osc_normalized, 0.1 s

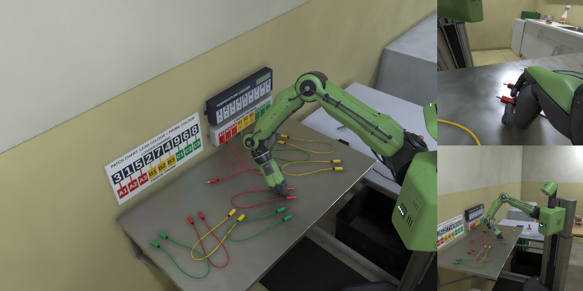R 389 -309 4, -45 1 -89, 1 100 1, 9, tips 17 30 107, 18 64 108, 7 44 74, -10 40 66. Base. Camera 640 606 1030, -2 -76 -65, -99 9 -8

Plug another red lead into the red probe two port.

[-0.001, 0.001, -0.019, 0.000, 0.000, 0.000, 0.80, 0.000, 0.000, 0.000, 0.000, 0.000, 0.000, 0.000, 0.000, 0.000, 0.000, 0.000, 0.000, 0.000, 0.000, 0.000]
